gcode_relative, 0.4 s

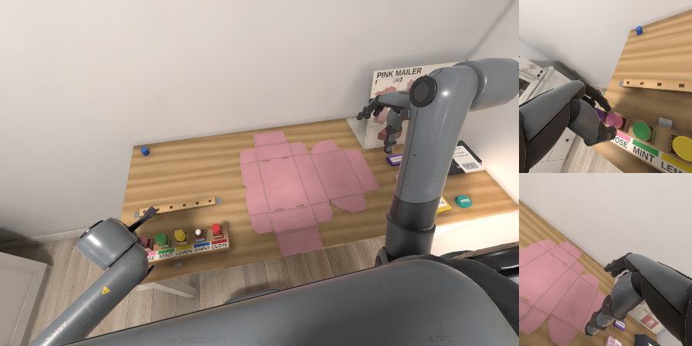R 436 -382 321, 0 0 -100, 100 0 0, 96, tips 17 -13 122, 29 106 123, 6 107 125, -18 107 121. L 368 289 102, -5 -8 -100, -68 -73 9, 17, tips 17 -23 123, 26 -70 125, 6 -44 75, -13 -40 67. Base. Camera 119 -15 712, 54 -12 -83, -21 -98 0

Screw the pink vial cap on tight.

T2 G91 G1 X-1.0 Y-3.9 Z-6.5 A0.0 B0.0 C36.3 S11.2
T2 M100 (thumb) -0.1 -4.2 0.0
T2 M100 (index) 0.3 3.3 0.0
